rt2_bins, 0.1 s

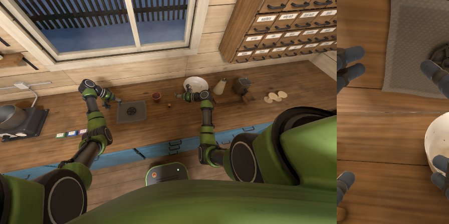R 659 -231 113, 81 14 -58, 17 -99 0, 94, tips 0 -56 145, 12 55 147, -12 55 147. L 654 307 79, 0 -1 -100, 0 -100 1, 65, tips 0 42 141, 12 -40 142, -12 -41 142. Camera 101 -12 812, 49 -10 -86, -19 -98 0

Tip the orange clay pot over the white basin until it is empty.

0 128 148 127 128 128 128 63 128 128 128 128 128 128 128 128 128 131 137 129 128 128 128 76 128 130 128 128 127 128 128 128 128
